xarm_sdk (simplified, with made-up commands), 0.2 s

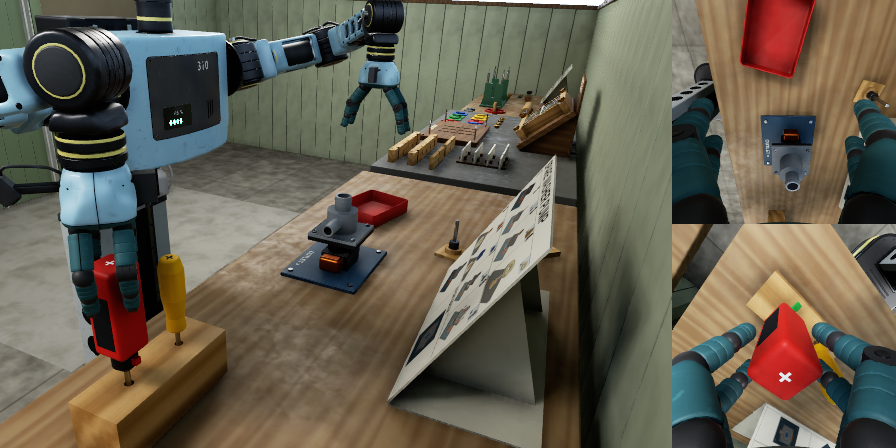R 367 -437 1050, -1 0 -100, -70 71 0, 45, tips 19 -31 131, 19 31 131, -19 31 131, -19 -31 131. L 392 289 1101, 0 0 -100, 100 0 0, 112, tips 19 66 131, 19 -66 131, -19 -66 131, -19 66 131. Base. Camera 758 -763 1326, -36 85 -39, 91 41 5
right.set_servo_cartesian([366.8, -437.2, 1049.8, 179.8, -0.3, -135.2])
right.set_gripper_position(345)
right.move_thumb(18.6, -30.6, 130.9)
right.move_index(18.6, 30.9, 131.0)
right.move_middle(-18.6, 30.9, 131.0)
right.move_ring(-18.6, -30.5, 131.1)
left.set_servo_cartesian([392.4, 288.6, 1101.2, 180.0, 0.0, 90.2])
left.set_gripper_position(850)
left.move_thumb(18.5, 66.1, 131.1)
left.move_index(18.6, -66.0, 131.1)
left.move_middle(-18.6, -66.0, 131.1)
left.move_ring(-18.6, 66.1, 131.1)
base.move(0.0, 0.0, 0.0)

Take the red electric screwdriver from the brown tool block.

right.set_servo_cartesian([367.3, -436.1, 1015.4, 179.9, 0.1, -135.2])
right.set_gripper_position(214)
right.move_thumb(18.6, -24.8, 129.9)
right.move_index(18.6, 22.1, 129.5)
right.move_middle(-18.6, 22.1, 129.5)
right.move_ring(-18.6, -22.2, 129.6)
left.set_servo_cartesian([392.2, 288.5, 1101.3, 179.9, 0.0, 90.2])
left.move_index(18.6, -66.1, 131.0)
left.move_middle(-18.6, -66.1, 131.0)
base.move(0.2, -0.1, 0.0)
